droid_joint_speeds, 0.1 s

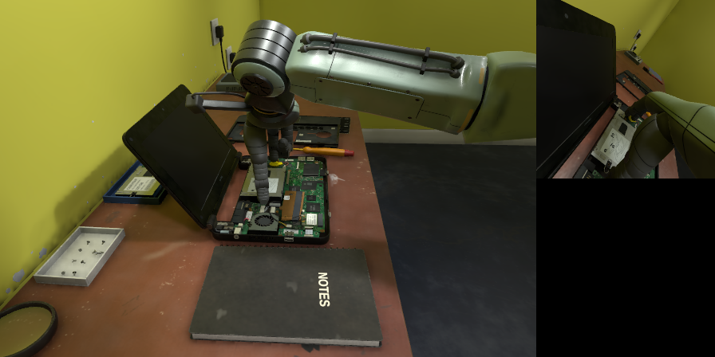R joints -79 10 88 -38 -87 73, 300 471 39, 4 0 -100, 100 7 4, 115, tips 19 -13 147, 30 125 149, 8 126 150, -13 48 80. Torso joints 682. Camera -289 379 359, 86 13 -49, 13 -99 -4

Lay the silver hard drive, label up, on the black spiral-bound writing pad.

[-0.03, 0.02, -0.12, -0.07, 0.04, 0.07, 0.00, 0.000, 0.000, 0.000, 0.000, 0.000, 0.000, 0.000, 0.000, 0.000, 0.000, 0.000, 0.000, 0.000]
